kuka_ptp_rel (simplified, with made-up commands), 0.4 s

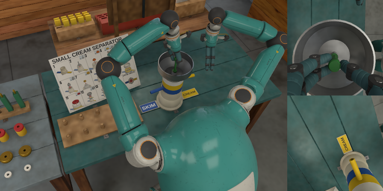R joints 122 98 -67 118 117 -105 -98, 395 -308 244, 0 -1 -100, -87 49 0, 126, tips 0 -99 128, 12 98 131, -12 97 132. L joints 140 33 -65 83 -61 93 -101, 393 -120 313, -5 -23 -97, -98 17 1, 11, tips 0 15 145, 12 -14 147, -12 -12 147. Torso joints 393. Base. Camera -264 448 1174, 51 -31 -80, -50 -87 2

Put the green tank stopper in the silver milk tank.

L: PTP_REL {A1 1.43, A2 -0.43, A3 0.76, A4 -2.62, A5 0.85, A6 1.92, A7 -0.81}
L: GRIP(20.7)
L: SET_thumb({thumb_x 0.0, thumb_y 7.7, thumb_z 1.2})
L: SET_index({index_x 0.0, index_y -7.6, index_z 1.2})
L: SET_middle({middle_x 0.0, middle_y -7.4, middle_z 1.2})
